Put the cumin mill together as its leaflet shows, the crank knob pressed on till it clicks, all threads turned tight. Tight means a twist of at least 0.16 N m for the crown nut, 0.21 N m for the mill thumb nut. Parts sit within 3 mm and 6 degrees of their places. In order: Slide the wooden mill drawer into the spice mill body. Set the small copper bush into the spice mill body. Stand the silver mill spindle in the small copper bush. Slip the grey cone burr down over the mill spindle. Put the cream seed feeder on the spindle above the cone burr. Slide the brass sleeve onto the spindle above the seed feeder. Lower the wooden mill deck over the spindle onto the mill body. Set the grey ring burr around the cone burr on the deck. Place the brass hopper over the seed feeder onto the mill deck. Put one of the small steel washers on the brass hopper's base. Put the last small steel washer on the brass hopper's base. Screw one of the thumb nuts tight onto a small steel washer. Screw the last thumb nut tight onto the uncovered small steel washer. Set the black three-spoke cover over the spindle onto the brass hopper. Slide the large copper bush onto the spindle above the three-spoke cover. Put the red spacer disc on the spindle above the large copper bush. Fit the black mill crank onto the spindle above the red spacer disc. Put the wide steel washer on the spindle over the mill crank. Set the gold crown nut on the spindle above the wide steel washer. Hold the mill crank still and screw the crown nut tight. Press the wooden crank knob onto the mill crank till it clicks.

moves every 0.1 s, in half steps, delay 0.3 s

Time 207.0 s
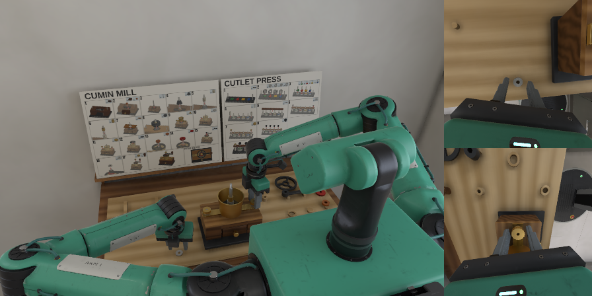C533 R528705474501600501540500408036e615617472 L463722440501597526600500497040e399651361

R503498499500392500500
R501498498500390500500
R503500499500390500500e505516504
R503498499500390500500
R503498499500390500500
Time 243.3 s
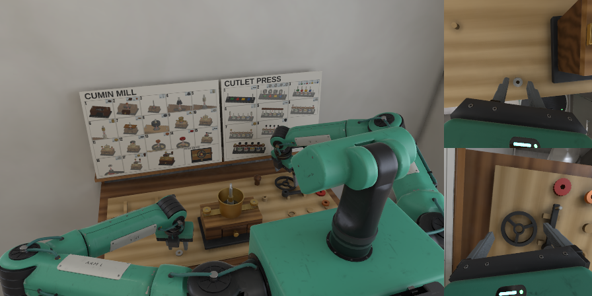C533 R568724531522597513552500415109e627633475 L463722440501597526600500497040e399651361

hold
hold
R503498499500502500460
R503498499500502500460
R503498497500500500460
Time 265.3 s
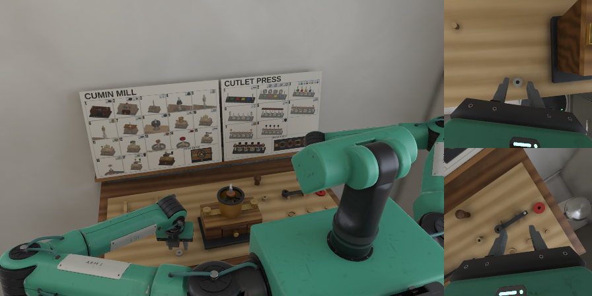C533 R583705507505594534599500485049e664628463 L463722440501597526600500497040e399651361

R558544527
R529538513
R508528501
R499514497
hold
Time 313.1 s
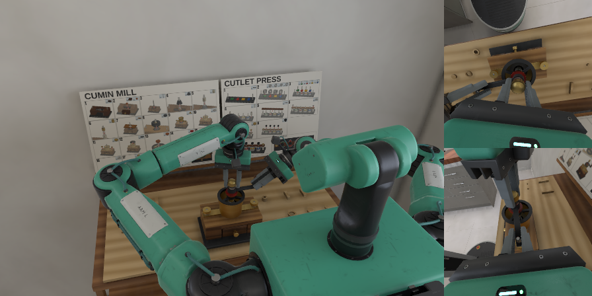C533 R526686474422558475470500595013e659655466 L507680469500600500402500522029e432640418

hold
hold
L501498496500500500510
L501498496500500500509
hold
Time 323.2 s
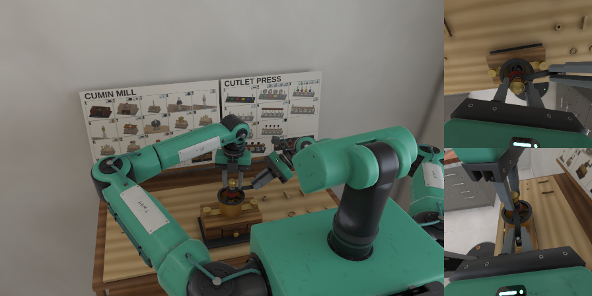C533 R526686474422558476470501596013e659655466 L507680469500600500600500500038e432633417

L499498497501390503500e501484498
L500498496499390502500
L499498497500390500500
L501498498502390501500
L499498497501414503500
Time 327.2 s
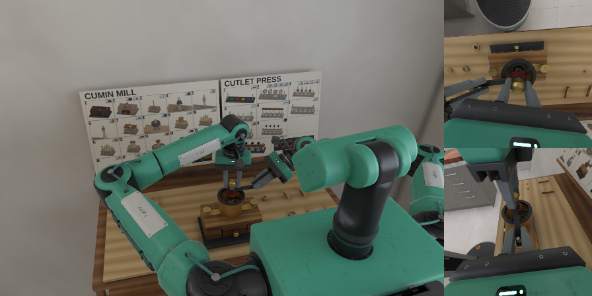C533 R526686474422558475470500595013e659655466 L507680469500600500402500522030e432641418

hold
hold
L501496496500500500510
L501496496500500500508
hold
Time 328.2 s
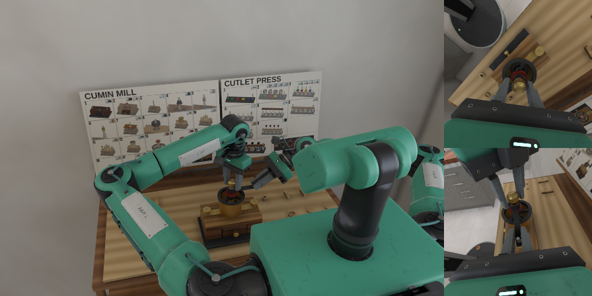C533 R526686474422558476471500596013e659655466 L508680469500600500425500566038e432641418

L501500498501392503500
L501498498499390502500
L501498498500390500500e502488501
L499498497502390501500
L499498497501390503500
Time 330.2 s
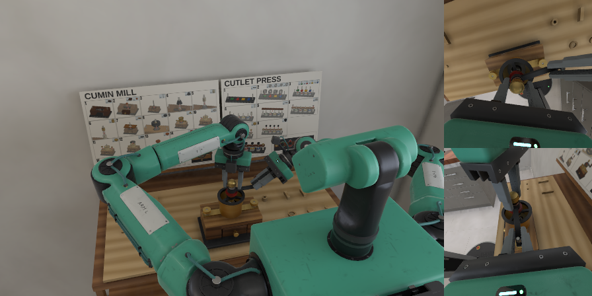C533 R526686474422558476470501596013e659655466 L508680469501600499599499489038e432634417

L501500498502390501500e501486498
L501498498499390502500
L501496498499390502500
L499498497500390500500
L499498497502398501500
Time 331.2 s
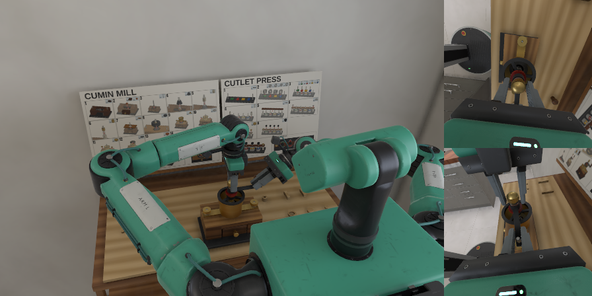C533 R526686474422558476470501596013e659655466 L507680469500600500478500598037e432628416

L499500497501508498496
L499500497501546498500
L499500497500586500500
L499500497500606500500
L501498498499610497500e499510502
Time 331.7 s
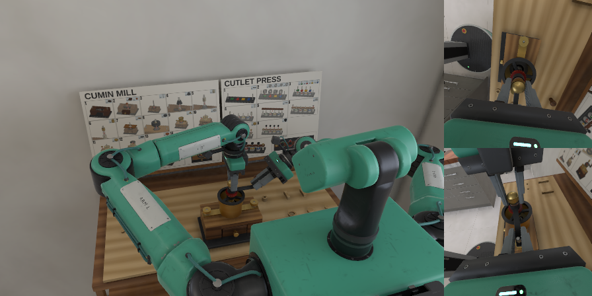C533 R526686474422558475470501595013e659655466 L508680469500600500479500598029e432628416

L501498498499610497500
L501498498501610498500
L501498498501610498500
L501498498501610498500
L501498498501610496500
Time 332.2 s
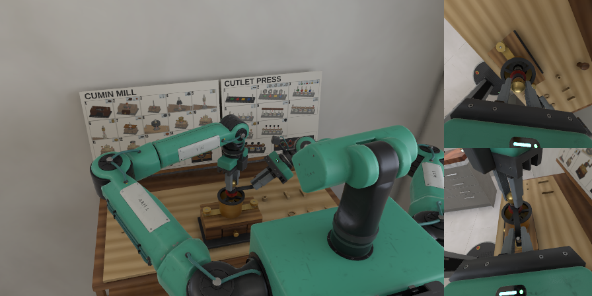C533 R526686475422558476471501596013e660655466 L507680469500600499571501570029e432632416

L501498498501610496500
L503498499499608497500
L503498499499610497500e503506503
L503498499500610496500
L503498497501610496500
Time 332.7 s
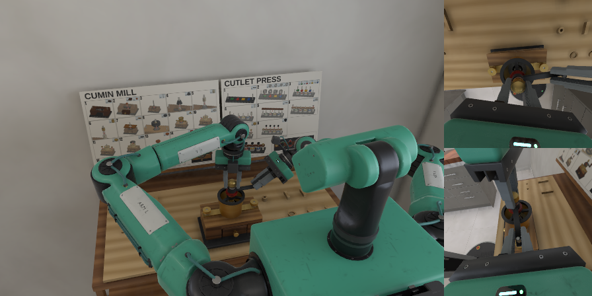C533 R526686475422558476471501596013e660655466 L507680469500600500597500477029e432635417

L501498496501610498500
L501498496499610497500
L501498496499612497500
L503498497499612497500
L501498496499610497500
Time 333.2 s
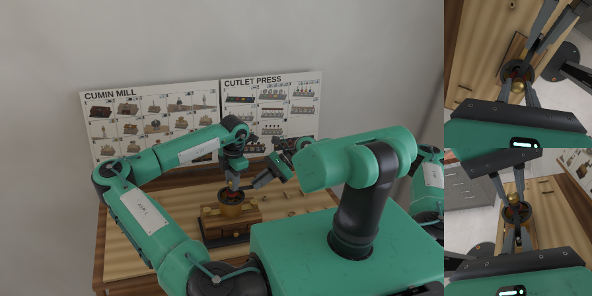C533 R526686474422558475470501595013e660655466 L507680469500600500542500409029e431637417

L501498496499610497500e505502504
L501498498501610498500
L503498499501610498500
L501498498501610498500
L501498498499610497500
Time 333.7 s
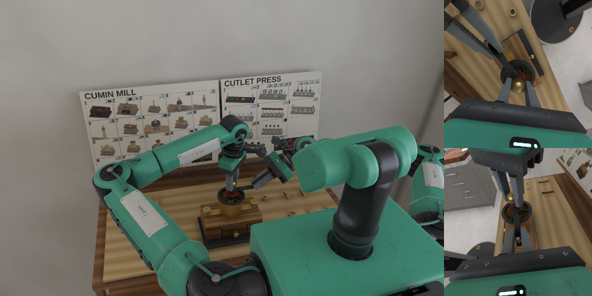C533 R526686474422558475470500595013e660655466 L507681469500600499437500422029e432639417

L503498499499610497500
L503498497501610498500
L503498497501610496500
L501498496500604496500
L501498496499566497500
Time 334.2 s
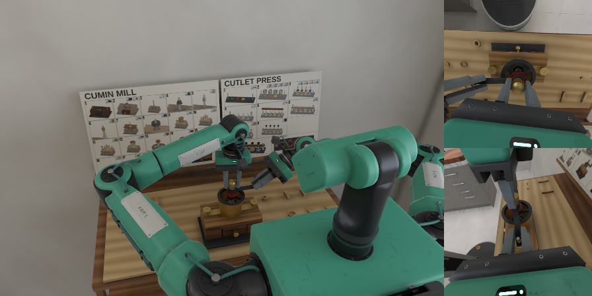C533 R526686475422558475470501596013e660655466 L507681469499600499401500512029e432641418

hold
L503498497500504500500
hold
L501498496501500498510
L501498496501498498509
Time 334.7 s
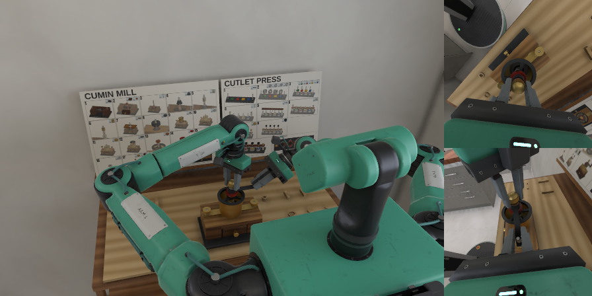C533 R526686474422558475470501595013e660655466 L507681469500600500424500565029e432643418

hold
L501498498
L501498498500494500500
L499500497500458500500e502490501
L499500497499418502500
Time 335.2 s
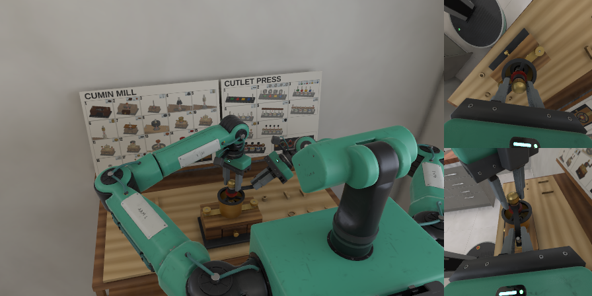C533 R526686474422558476471500596013e659655466 L508681469500600500424500565038e432643418

L499498497499396502500
L499500497502394501500
L499498497502394501500
L499498497502394501500
L499498497499394502500
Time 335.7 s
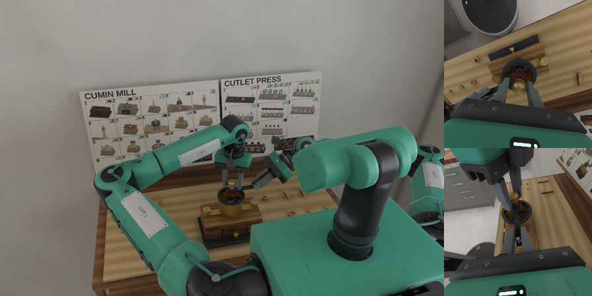C533 R526686474422558476471500596013e659655466 L508681469500600499402500521038e432641418

L499498497499394502500
L501498498502394501500
L501498498502394501500
L499498497500394500500e502492501
L499498497499394502500
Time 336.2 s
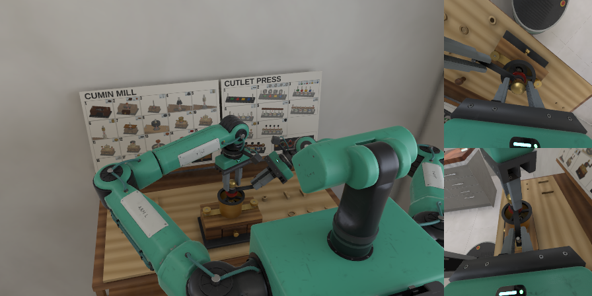C533 R526686474422558476470501596013e659655466 L507681469500600500434500424038e432640417

L499498497501394503500
L501500496502394501500
L501498498502394501500
L499498497501394503500e504486501
L499498497501394503500
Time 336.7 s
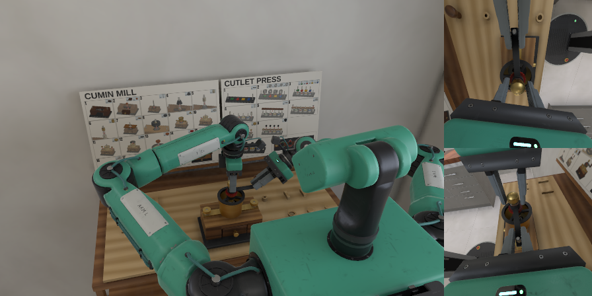C533 R526686474422558476470501596013e659655466 L507681469500600500526500403038e431638417

L501498498502394501500
L501498498500392500500
L499498497500402500500
L499498497500438500500
L500498496500476500483
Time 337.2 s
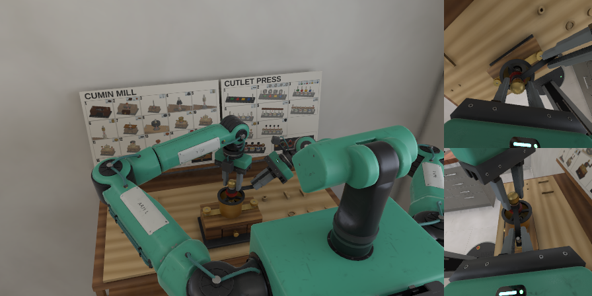C533 R526686474422558476470501596013e659655466 L507681469500600500591500458038e431635417

hold
hold
hold
L501498498500508500500
L501498498500544500500
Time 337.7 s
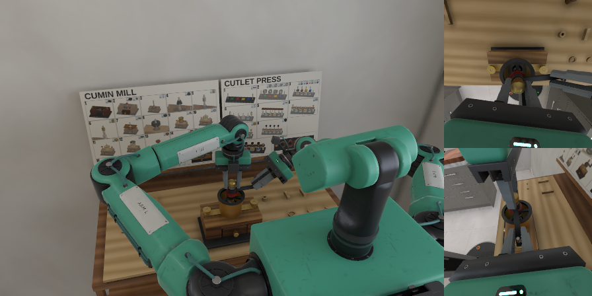C533 R526686474422558475470501596013e660655466 L507681469501600500600499505029e431634416

L501498498500582500500
L501498498501602498500
L501498498501606498500e503506503
L501498498501606498500
L501498498499606497500
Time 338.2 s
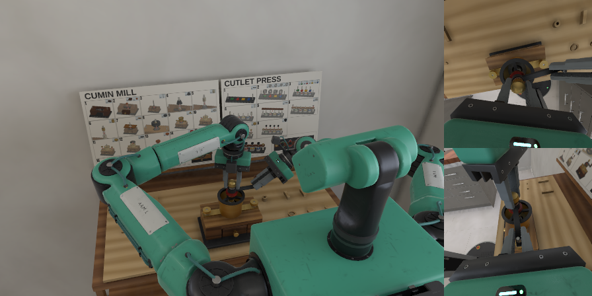C533 R526686475422558476470501596013e660655466 L507681469500600499597500475029e432635417

L501498498499606497500
L501498498501606498500
L501498496501604498500
L501498496499606497500
L501498498499606497500
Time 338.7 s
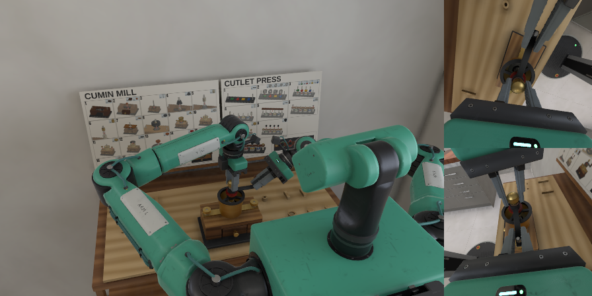C533 R526686475422558476470501596013e660655466 L507681469500600499524500403029e432638417

L503498499499602497500e503504503
L501498498501582498500
L501498496501560498500
L501498496501550498500
L501498498501548498500
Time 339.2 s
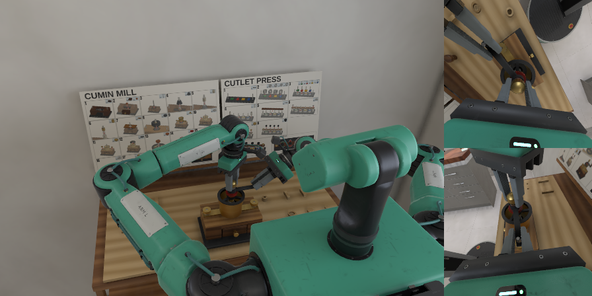C533 R526686474422558475470501595013e659655466 L507681469500600499442499419029e432639418

L501498498501548498500
L501498498501544498500
L501498498501534498500
L501498498501524498490
L501498498501518498500
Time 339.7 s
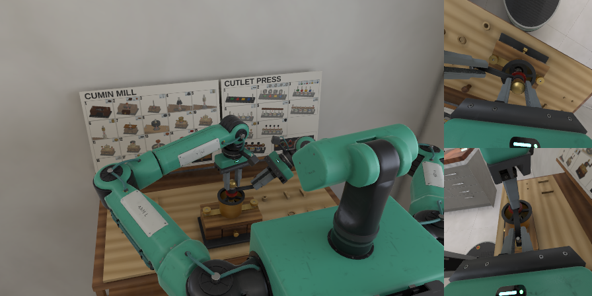C533 R526686474422558476471501596013e659655466 L507681469500600500408500460029e432640418

L501498498501516498500
L501498498501516498500
R499498497500500500500 L499498497500498500500
hold
hold
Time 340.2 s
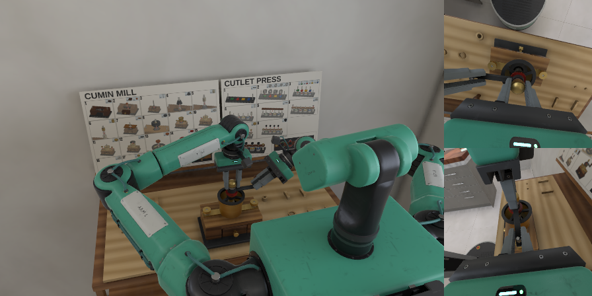C533 R526686474422558476471501596013e660654466 L507681469500600499402500478028e432641418

hold
hold
L501498498500516500500
L501498498500532500500
L501498498500538500500
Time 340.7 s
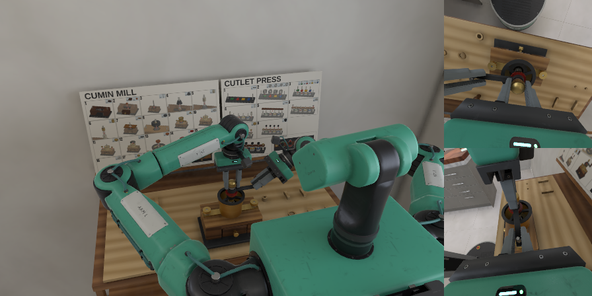C533 R526686474422558476471501596013e659654466 L507681469500600499403500476028e432641418

L499498497501540498500
L499498497501540498500
L500498496501540498500
L501498496500540500500
L501498498500540500500
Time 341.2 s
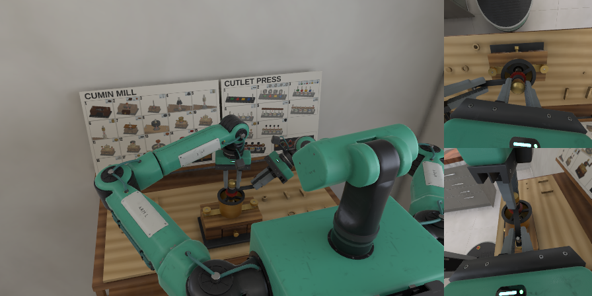C533 R526686474422558476471501596013e660654466 L507681469500600499400500507028e432641418

L501498498501532498500
L501498498501524498500
L501498496500522500500
L501498496500520500500
L501498498500516500500
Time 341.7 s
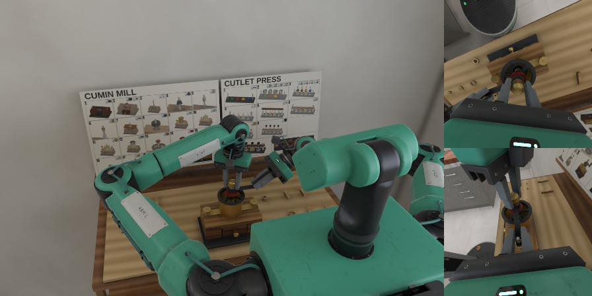C533 R526686475422558476471501596013e660654466 L507681469499600500407500536029e432642418

L501498498500512500500
hold
hold
L501498496501500498512
hold
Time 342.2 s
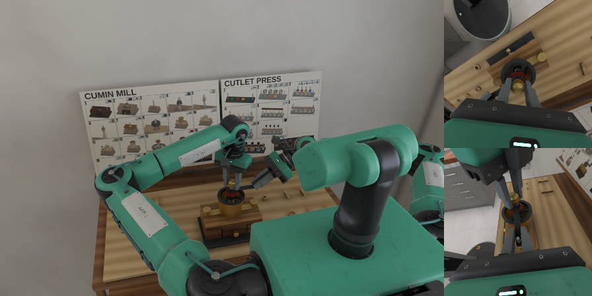C533 R526686475422558476471501596013e660654466 L507681469499600500412499547029e432642418

hold
hold
hold
hold
L499496497
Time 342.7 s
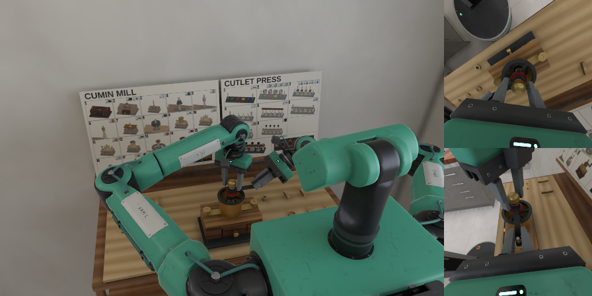C533 R526686475422558476471501596013e659654466 L507681469499600500412500547041e432642418

L499478497
L499460497500496500500e504472501
L499452497497478501500e506444500
L498456499497454501500e505444498
R500498494500504500500 L490468498497434501500e501466496
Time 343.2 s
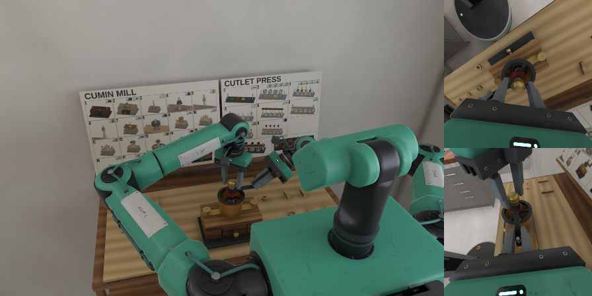C533 R526686475422558476471501596013e659654466 L507677469499600500411500546041e432639418

R502498490500510500500 L480482496495422502500e496486494
R502498490500510500500 L474490496496418500500e489494489
R501500492500506500500 L471492497496416500500e486494486
R500498496500504500500 L470494499496416499500e481496482
R499498497500502500517 L470496499496418499500e481498482
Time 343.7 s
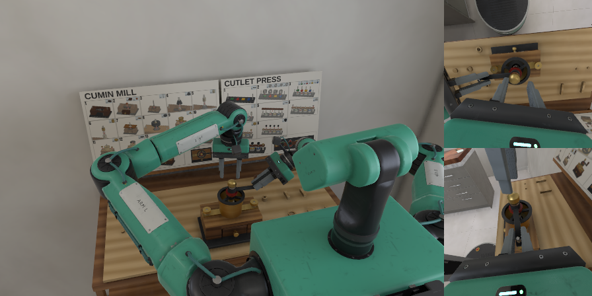C533 R527686473421558480476501597013e661653466 L504670469500600495401500489041e431631416

L468500498496418499500e478500479
L468500500497416497500e477500476
L468498500498416495500e476498473
R503496497 L468498500498416495500
R515488499 L468498500500416496500
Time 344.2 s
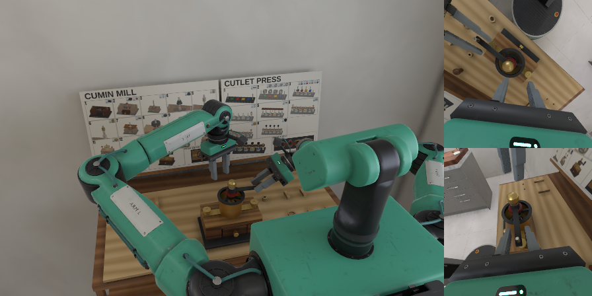C533 R527686473421558481478501597030e661653465 L496669469507600494436500423041e425629410

R528476505 L469500503500416496500
R529460507501508496500 L469500503500418496500
R524448509503520493500 L467500502501416496500
R512442520502542484500 L465500501503416497500
R504448534500560478500 L464500503503416497500e480494469
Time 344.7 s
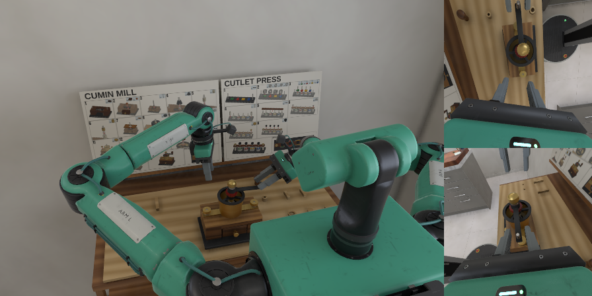C533 R531682474421558483480501598030e665650463 L487669470515599501508500400041e418630402

R502482556499570476500 L464500503504418495500e482490469
R504524577497572475518 L462500504504416495500
R507552586493570478500 L464500505505416498500
R508566589491568479500 L464500505504418500500
R509570587488566480500 L464498505506418500500
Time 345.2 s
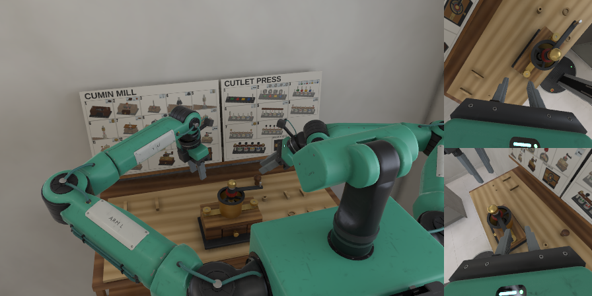C533 R533675486434572521531500595038e662630465 L477670472513598515575500434041e412628393

R510570583486566482500e425510529 L463498503506418500500
R510570579484566485500e422510525 L464500499506422500500
R510570579482566486500 L468500498504432501500
R508570578481564488500 L478502500504452501500
R508570574480564490500 L489504500502472501500e503492503
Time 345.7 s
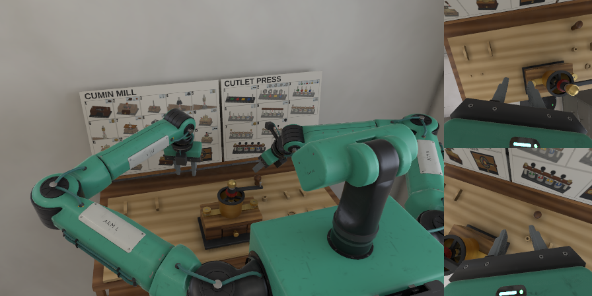C533 R535691507464584541576500565048e648631470 L468670473501597524600500496041e410627389

R509564566481558493500 L496504499502488501500
R507556554482550495500
R505542536488534498500 L501498496500500500500
R504530519494520500500
R504514506497510501500
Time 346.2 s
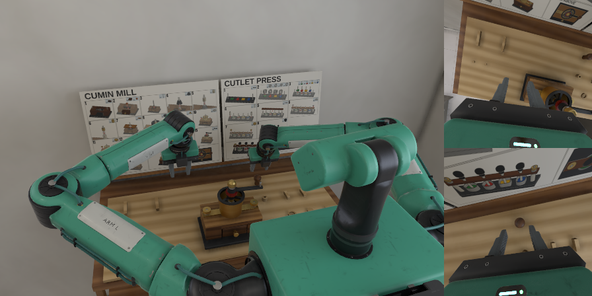C533 R537709529497593537599499511048e625638476 L464671474493596526596500528041e410625388

R503504499
L503498497
hold
hold
hold
R503498499 L504498500
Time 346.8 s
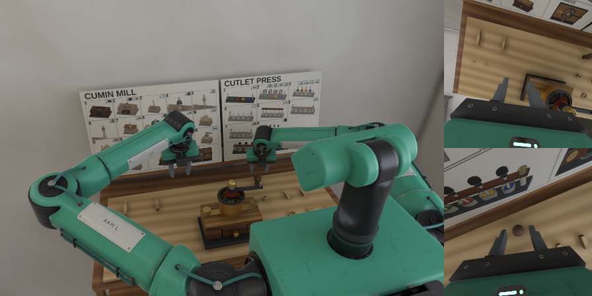C533 R538713531500594534600499502048e621641476 L464671473493597525596500528041e410625387

hold
hold
R503498499
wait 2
R498516499
R498532499
R499542497
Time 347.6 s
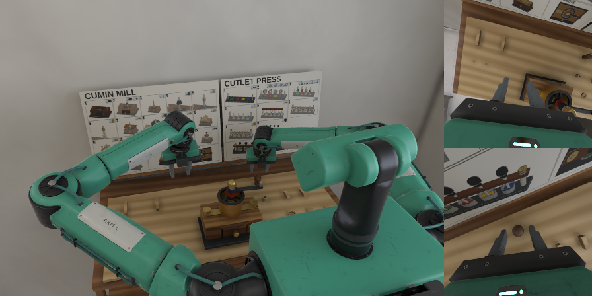C533 R538713532500594534600499502048e621641476 L464671474493597525596500527041e410625388

R501542498
R503536499
R503526499
R501512498
hold
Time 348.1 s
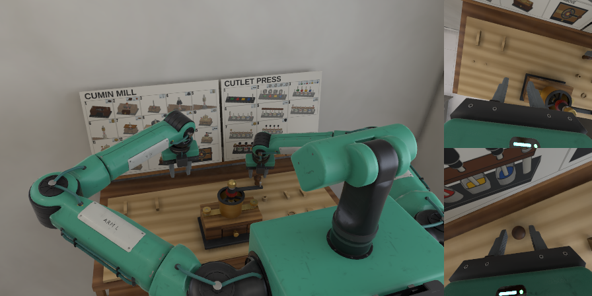C533 R537722532500594534600499502048e620647476 L464671474493597525596500527041e410625388

hold
R503498497499500502460
R503498499499500502460
R503498499500500500460
hold
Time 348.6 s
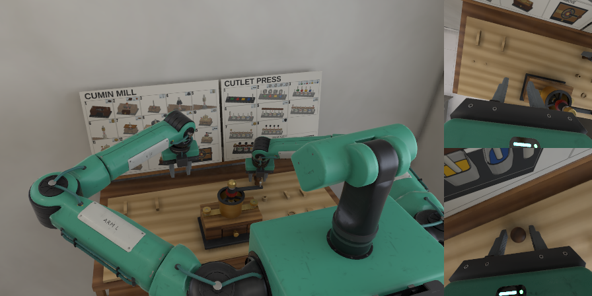C533 R537725532500594534600500502040e619648476 L464671473493597525596500527041e410625388

hold
hold
R501478498
R501456498
R501428496
R503412493e507454498
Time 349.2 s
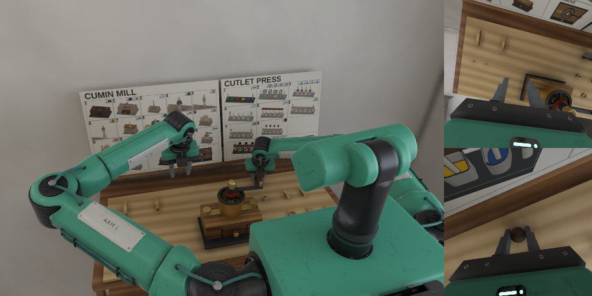C533 R537724532500594534600500502030e620647476 L464671474493597525596500527041e410625388

R501402475e510446497
R498408454
R496418434
R496432421
R495440412
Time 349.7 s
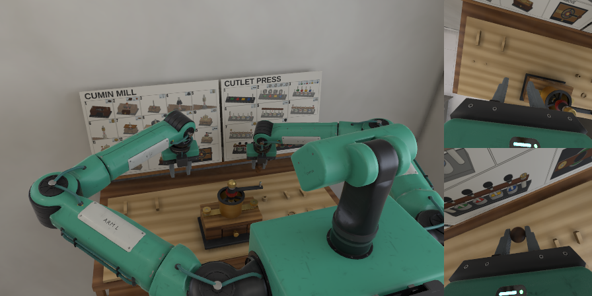C533 R537702527499594534600500502030e623635476 L464671474493597525596500527041e410625388

R495444408
R494446405
R495448408e497462492
R495446408
R496446406
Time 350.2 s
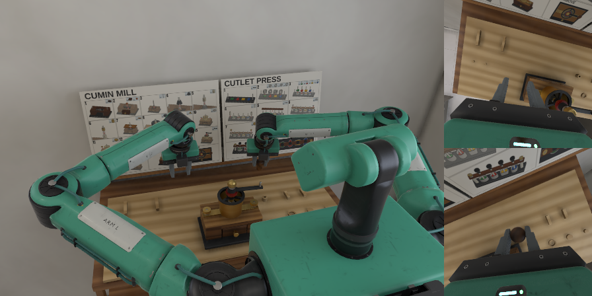C533 R535687507499594534600500502030e627627474 L464671473493597525596500527041e410625388

R494446405
R493450407
R494464416
R495484429
R499506459
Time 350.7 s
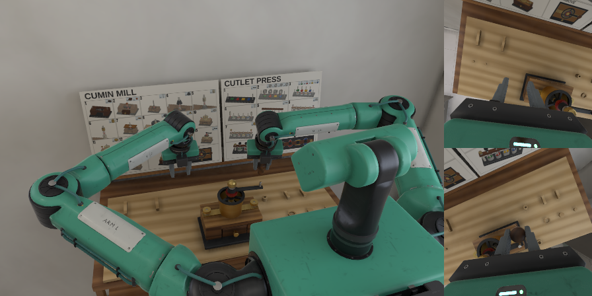C533 R533673483499594534600500502030e626617472 L464671473493597525596500527041e410625388

R500520483
R501516496
hold
hold
R503498497
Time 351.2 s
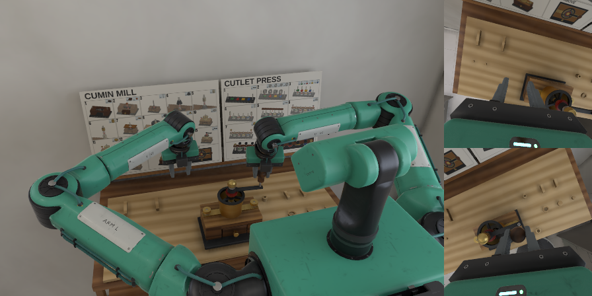C533 R532673471500594534600500502030e623614471 L464671474493597525596500527041e410625388

hold
hold
R502500501
R502500505
R503500510
R505500510
